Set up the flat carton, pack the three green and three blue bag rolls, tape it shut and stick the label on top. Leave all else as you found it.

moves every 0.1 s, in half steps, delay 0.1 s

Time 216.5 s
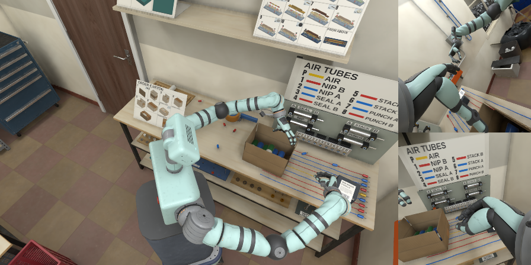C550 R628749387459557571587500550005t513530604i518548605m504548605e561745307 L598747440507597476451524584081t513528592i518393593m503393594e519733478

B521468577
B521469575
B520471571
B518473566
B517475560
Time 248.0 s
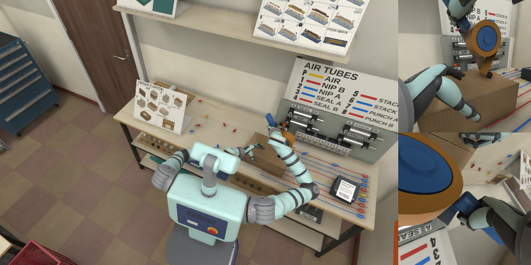C550 R602756474566500575436554555000t531553587i517531585m503526569e623774377 L577803447578558478451537421081t507510603i518412605m503411606e459801445

L497538487
R498504502 L498534498e495516483
R475508513500500500500 L498522500e497506493
R449510528498500498500 Le500502498
R437510538499500496500 Lm497505501
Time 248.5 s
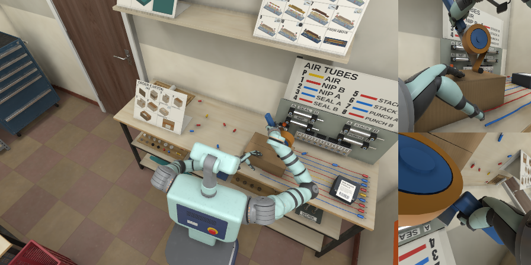C550 R600756475565500576437555555000t531553587i517531585m503526569e622775379 L575810442584549477453543423081t512511603i518412605m507406604e455811436

R435510540499500496500 Lm496507501
R435510538498500498500 Lm496507501
R435508536498500498500e448514553 Lm495508501
R435508536500500498500e447512550 Lm494509502
R434508535500500498500e450504545
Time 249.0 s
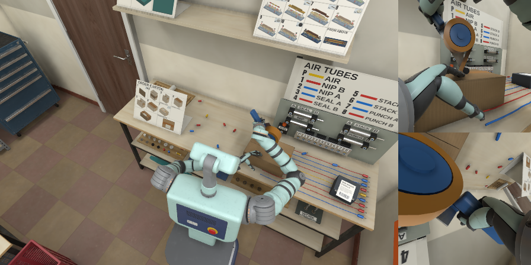C550 R584758485565499576440561552000t531553587i517531585m503526569e610775396 L575811442584549477453544423081t512511603i518412605m508406604e455811435

R435508536500500500500e450500543 Lm493510502
R437508536500500500500e449498539 Lm493511503
R440510535498500498500e450496535 Lm493512503
R443510531499500496500e451492531 Lm492513503
R445508531499500496500
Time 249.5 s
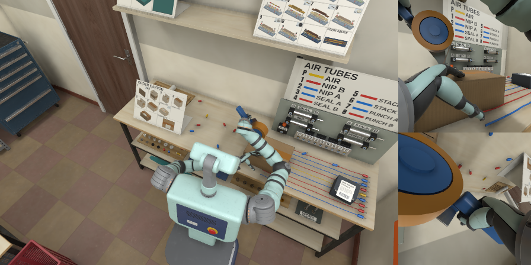C550 R564760496565498576444567550000t531553587i517531585m503526569e595774408 L575810442584549477453544423081t512511603i518412605m507407604e455811435

R445508531498500498500 Lm492514502
R447510530498500498500 Lm492514502
R452510527499500496500 Lm491515502
R461510523497500495500 Lm491516502
R470508518495500495500 Lm491517502
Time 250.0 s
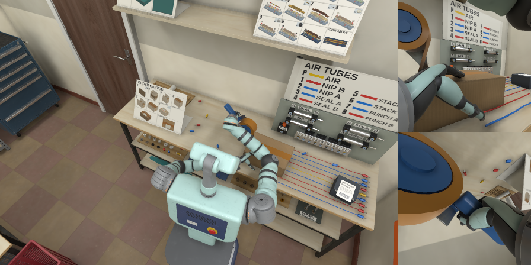C550 R549762505565496576450573547000t531553587i517531585m503526569e580769416 L575810442584549477453544424081t512511603i518412605m506407605e455811435

R474510515494500491500t505519480i499492490
R477508512491500486500t503517482 Lm491518501
R479510512487502485500i499491490 Lm491518501
R482512510485502485500t502517482
R489508506490500490500t503516482i499492492 Lm492519501
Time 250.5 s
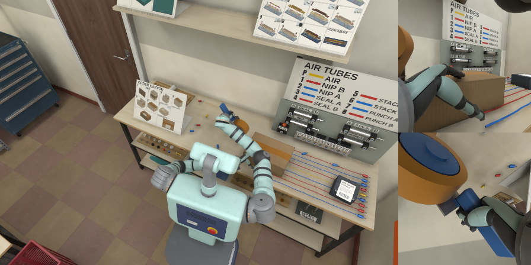C550 R541766509566495575458581541000t536557584i517531582m505523568e570766419 L576810442584548477453545424081t512511603i518412605m504408605e455811435

hold
hold
Lm492520501
R502496498496500497500
Lm492521501
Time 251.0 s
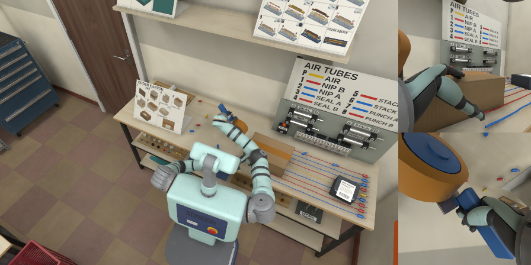C550 R539767510565495576462584538000t537557584i517531581m505523568e567765420 L576810442584548477453545424081t512511603i518412605m504408605e455811435

R496504499493498494500
R489516504485496485500
R484524509480494478500 Lm492522500
R482524509479492475500
R482526509477492475500
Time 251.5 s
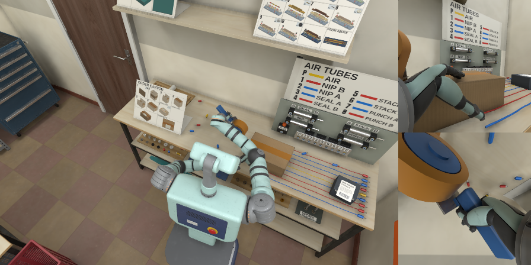C550 R538770511563495577468589531000t537557584i517531581m505523568e563764421 L576810442584548477453545424081t512511603i518412605m504408605e455811435

R482526509477492475500 Lm492523500
R485524505478494477500
R492520500482496480500
R503514496487496485500
R514508491491498492500 Lm492524500
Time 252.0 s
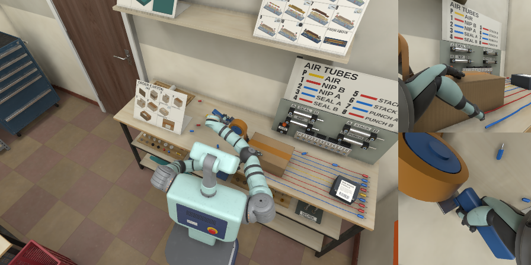C550 R533779514557497582490599511000t537557584i517531581m505522568e553761421 L576810442584548477453545424081t512511603i518412605m504409605e455811436

R519506486
R521508488
R516506491497500495500
Lm493525500
R507498495
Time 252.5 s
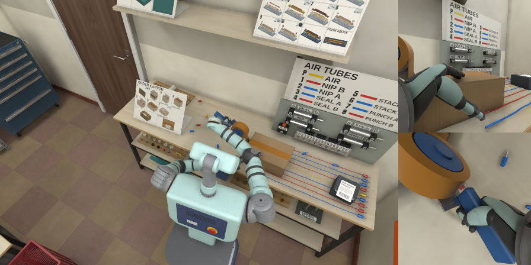C550 R536782512556498582492599509000t536558583i517530581m506521568e557765421 L576810442584548476453545424081t512511603i518412605m503409605e455811436

R507496495
Lm493526500
R507500493
R512506492
R516512491
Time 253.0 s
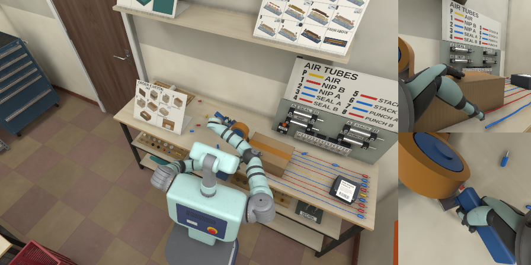C550 R536783512557497582491599509000t537558583i517530581m506521568e558765421 L576810442584548476453545424081t512511603i518412605m503409605e455811436

R516516491 Lm493527500
R514512493
hold
hold
hold
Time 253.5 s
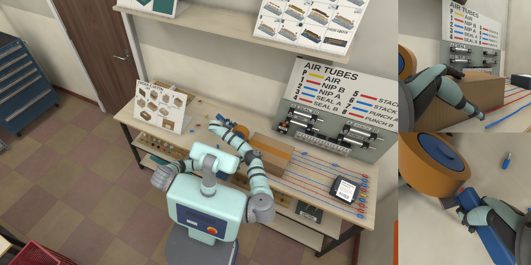C550 R538786511557498582490599510000t537558583i517530581m506520568e560768420 L576810442584548476453545424081t512511603i518412605m503409605e455811436

R521486488499498504500 Lm494528500
R535474481507496516500
R541468478510496518500
R541468478510498518500
R539468477510498518500e560504486
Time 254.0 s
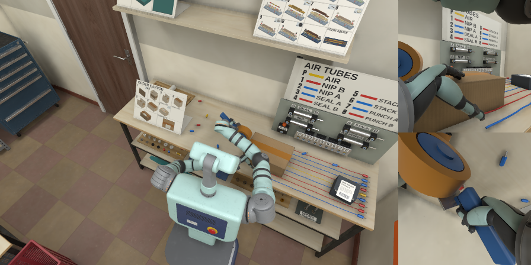C550 R544782508557500582474595518000t537558583i517530581m506520569e571771418 L576809442584548477453546424081t512511603i518412605m503410605e455811436

R537468479510498518500
R537468479510498520500
R540470476510498520500
R542470476510498520500
R537472479509498518500
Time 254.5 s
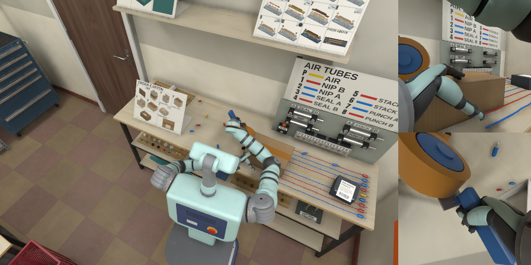C550 R552773503557502582452582531000t537558583i517530581m506520569e585773413 L576809442584548477453545424081t512511603i518412605m503410605e455811436

R509472494504496509500
R479466512 Lm494528499
R458454524495498493500
R447444530494500491500
R440432533492500488500
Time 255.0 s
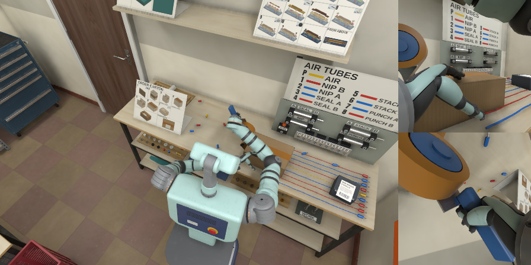C550 R549764505556503583447578533000t537557583i517530581m505521569e585770414 L576809442585548477454546424081t512511603i518412605m503410605e455811435

R443430531492498488500
R464454517493498493500
hold
Lm494528499
hold
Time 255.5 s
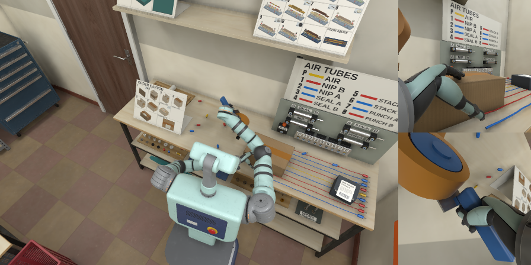C550 R539753511555503583452582530000t537557583i517530581m505521569e571757420 L576809442585548477453546424081t512511603i518412605m503410605e455811436

hold
R498496498
hold
R500494498
hold
Lm494529499
hold
hold
hold
hold
Lm495529499
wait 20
R503468496 L500484500
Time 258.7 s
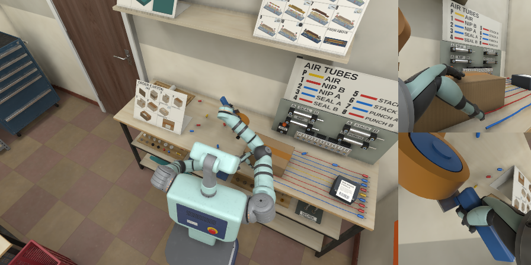C550 R539753511555503583451582530000t537557583i517530581m505521569e571757420 L576809442585548477453546424081t512511603i518412605m503410605e455811436

R503442496 L493456496
R506436493500500500500 L460442477e474478525
R513440486 L429436469495496505500m499500500e450482522
R528454475500500500500 L422442512493490513500m502479501e446464536
R546470467502502502500 L431448567492484519500m503475501e450438555
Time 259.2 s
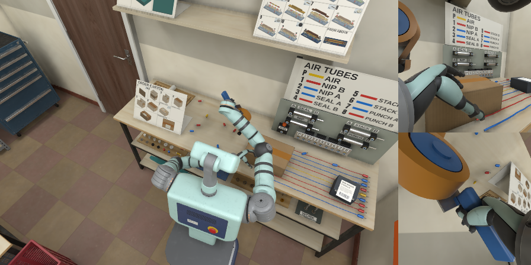C550 R541741510555502584451582530000t537557583i517530581m505521569e571751421 L567798439584550477454542422073t513511603i518412605m498437605e450808440

R556480467 L438454593492482521500m504479499e451420559
R560482467500500502500 L436456601489482522500m504489499
R558482465502500502500 L431452596489482522500
R557482463502502502500 L425450589490482520500
R555482462502502502500 L418450583490484520500
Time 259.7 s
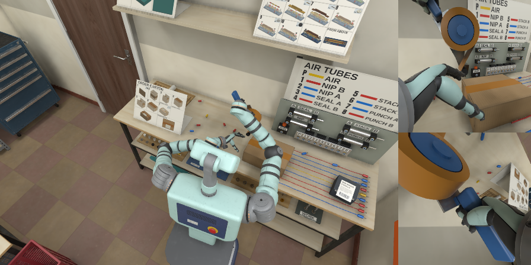C550 R556735501555502584449579532000t537557583i517530581m505521569e585753417 L548786464576564485461526412081t513511603i518412605m502411605e435787454

R557482463500502502500 L412450578490486520500
R557484463499500504500 L408448569490486518500
R556484465501500504500 L404444560490488516500
R556484465 L399442546490492516500
R557484463500502502500 L395440534491496514500
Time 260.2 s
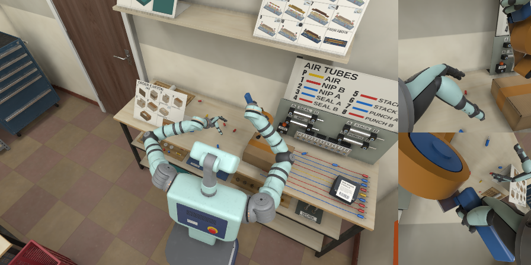C550 R569731492555502584446577534000t537557583i517530581m505521569e598755410 L525774484567574488470512405081t513511603i518412605m503410605e416764456

R557484463502502502500 L392436517491500513500
R552484466502500502500 L392434500493506513500
R533488478500500502500 L394434480496510511500
L405438466498512510500
L444462474499510506500
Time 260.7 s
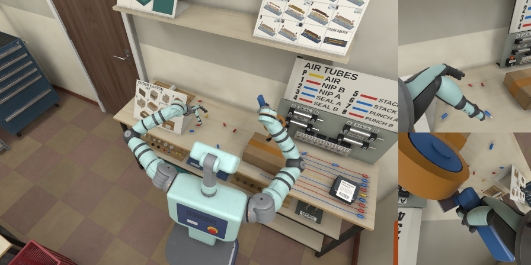C550 R584728483555501584444574536000t537557583i517530581m505521569e608756402 L492756489556581482469501405081t513511603i518412605m503410605e396745443

L482488490
hold
hold
hold
hold
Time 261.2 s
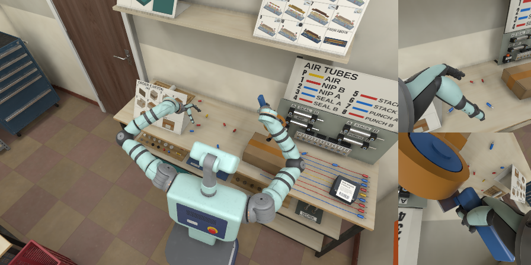C550 R585728484555501583444574536000t537557583i517530581m505521569e608756402 L485751486554582479464499407081t513511603i518412605m503410605e392741438

R500494492 L501496494
R500494492 L503498495
R501496494 L503498496
hold
hold
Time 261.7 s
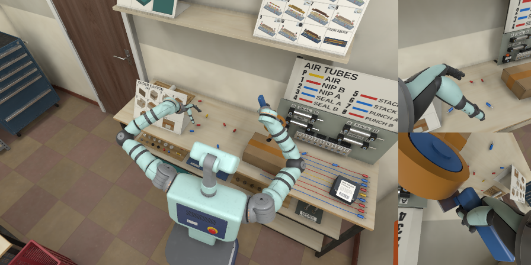C550 R584727483555501583444574536000t537557583i517530581m505521569e609756402 L485751485554582479464499407081t513511603i518412605m503410605e392741438

hold
hold
B500500501
B502502510
B506504525
B511507540
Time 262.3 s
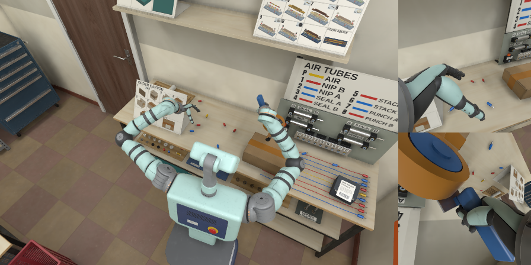C550 R582727485553501585443574535000t537557583i517530581m505521569e608756404 L482751485554582481467500406081t513511603i518412605m503410605e391741437

B514510553
B515511561
B516512565
B517512565
B515511561
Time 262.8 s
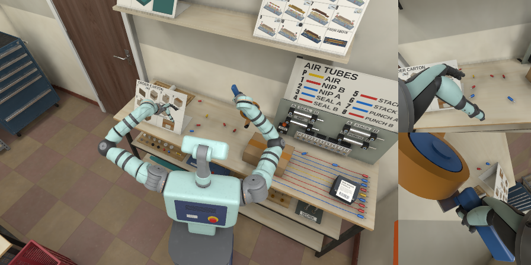C550 R546728511534501594437574522000t537557583i517530581m505521569e591756434 L449751490557582493488499401081t513511603i518412605m503410605e372741423

B512510551
B510507538
B506504522
hold
hold
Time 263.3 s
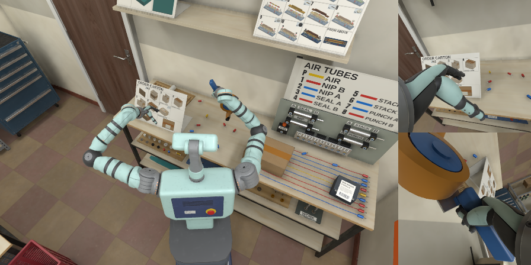C550 R519728523519501598434575512000t537557583i517530581m505521569e573756457 L426752487558582501503499400081t513511603i518412605m503410605e359741408

hold
hold
hold
hold
hold
